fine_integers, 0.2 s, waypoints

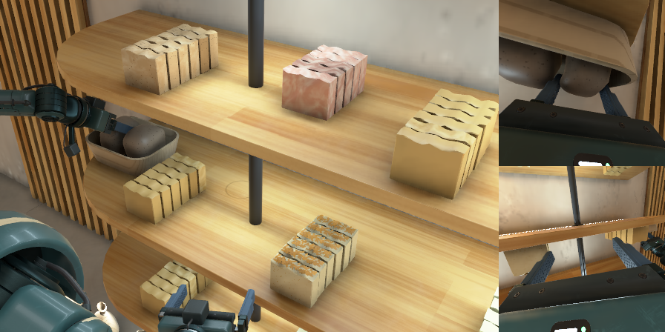R 382 -222 976, 91 36 -20, -38 92 -11, 110. L 642 273 1033, 79 -2 -62, -1 100 -5, 70. Camera -114 -639 1653, 69 48 -54, 57 -82 0
38190,-22247,97640,-4255,17214,1898,11000,64151,27257,103309,-412,22344,-438,7006

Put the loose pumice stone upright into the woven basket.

38187,-22251,97647,-4256,17214,1895,11000,63952,27369,103908,-389,22334,-434,7406
